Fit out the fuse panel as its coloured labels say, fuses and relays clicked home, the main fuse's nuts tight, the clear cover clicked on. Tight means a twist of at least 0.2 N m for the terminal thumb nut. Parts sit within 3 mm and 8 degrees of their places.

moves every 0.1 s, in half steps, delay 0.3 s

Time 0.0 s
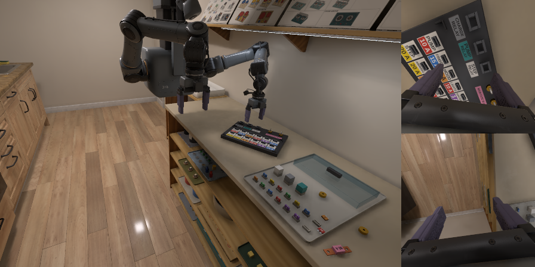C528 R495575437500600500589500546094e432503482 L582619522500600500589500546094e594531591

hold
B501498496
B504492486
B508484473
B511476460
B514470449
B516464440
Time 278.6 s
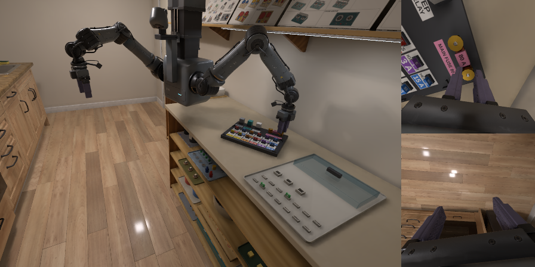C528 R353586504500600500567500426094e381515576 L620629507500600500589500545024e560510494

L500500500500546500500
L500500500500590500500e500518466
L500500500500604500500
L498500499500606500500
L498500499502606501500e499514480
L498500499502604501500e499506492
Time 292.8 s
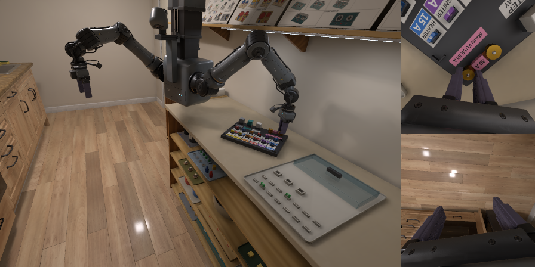C528 R353586504500600500567500426094e381516576 L620630507500600500499500600024e560515486

L500498500
L500488500
L501476496500502500496
L509468474500510497500
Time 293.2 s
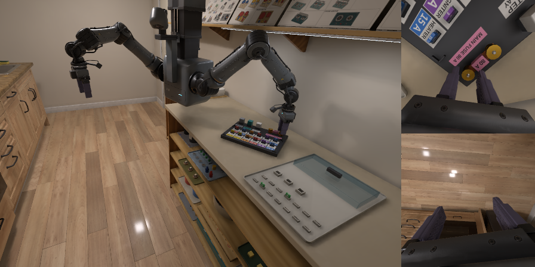C528 R353586504500600500567500426094e381516576 L620629507500600500500500600036e560515486

L517466448501518496500e479504468
L526470418499524494500e482512460
L531478397499532494500
L537486386497538493500
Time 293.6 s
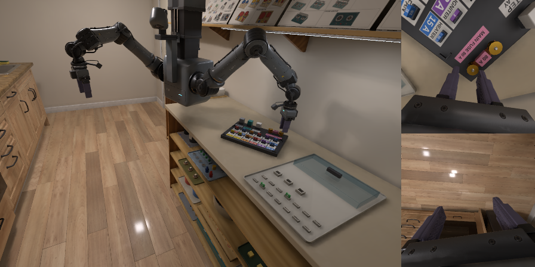C528 R353586504500600500567500426094e381515576 L622623501502600500507500600036e556514483

L539490380497542490500
L538494377495544489500
L539496376494544491500
L539500376494544491500
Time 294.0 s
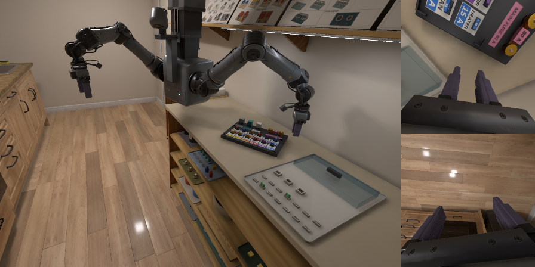C528 R353586504500600500567500426094e381515576 L630619477507600498534500594032e554517477

L538502377491544491500
L538504377491544491500
L539508380491544491500
L533512391492540494500
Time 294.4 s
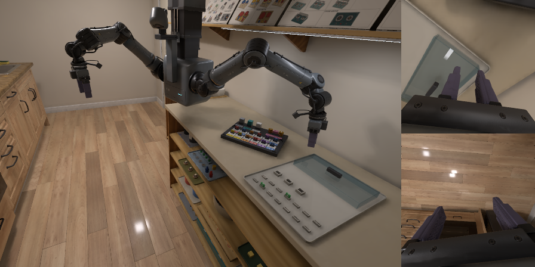C528 R353586504500600500567500426094e381515576 L638619450511599490563500577032e559525473

L526516408493536495500
L520520433493528495500
L514524456492522497500
L508516479
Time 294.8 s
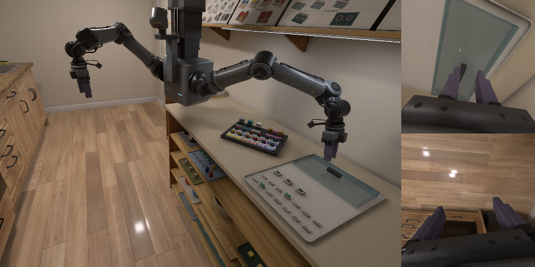C528 R353586504500600500567500426094e381515576 L645621426511598482584500555032e569537473

L505506493498504499500
hold
hold
L499516502
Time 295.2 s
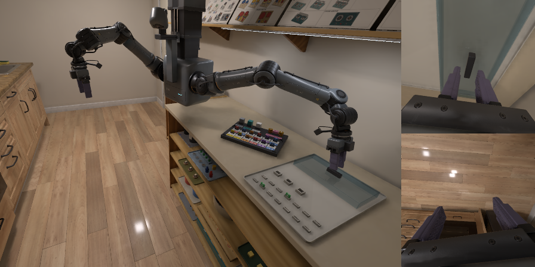C528 R353586504500600500567500426094e381515576 L647624420511597478589501546032e573543474

L500530500
L500534500
L500524500
L500514500
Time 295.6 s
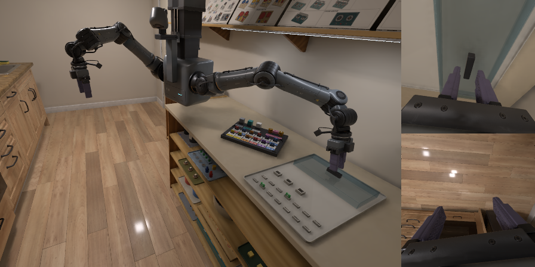C528 R353586504500600500567500426094e381515576 L647629420511597478589501546032e573545474

hold
hold
L500500500500500500468
L500500500
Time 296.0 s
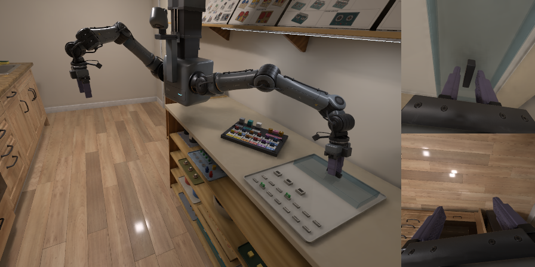C528 R353586504500600500567500426094e381515576 L647631420511597478589501546032e573547473

hold
hold
hold
hold
hold
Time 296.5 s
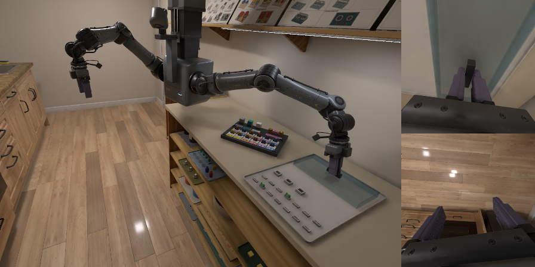C528 R353586504500600500567500426094e381515576 L647631420511597478589501546014e573547473

hold
L500480500
L499462502500498500500
L500454503501488498500
L496456509500476500500
L486456520500464500500
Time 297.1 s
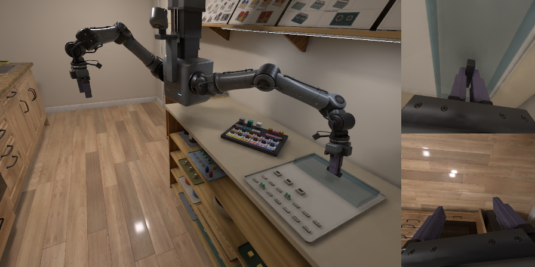C528 R353586504500600500567500426094e381515576 L647627420511597478589500546014e573545473

L476458530500456500500
L469464537500448500500e438434490
L464468543500442500500e437436495
L460472545500440500500
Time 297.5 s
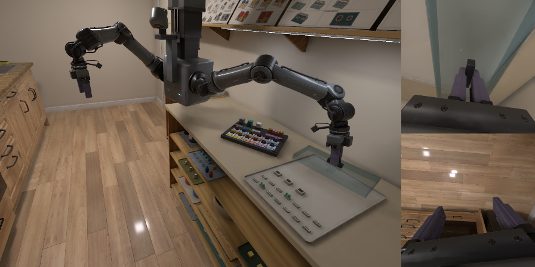C528 R353586504500600500567500426094e381515576 L644618424516597482574500567014e564534471

L459476547502440501500
L460482550502438501500
L461484551500438500500
L460486550500440500500
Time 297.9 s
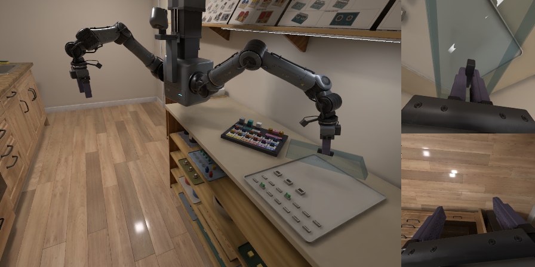C528 R353586504500600500567500426094e381515576 L636612434523597491537500593014e550521470

L458488549500440500500
L457490550500440500500
L456490552502440501500
L457492550502438501500
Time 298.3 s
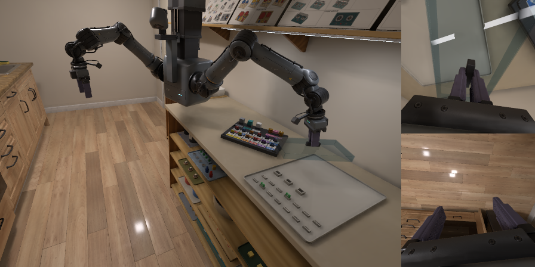C528 R353586504500600500567500426094e381515576 L627610445525597502489500599014e540514471

L455494549499438502500e467486501
L455496549499440502500e457504477
L454496551500440500500e455518463
L454496551500438500500e461520465
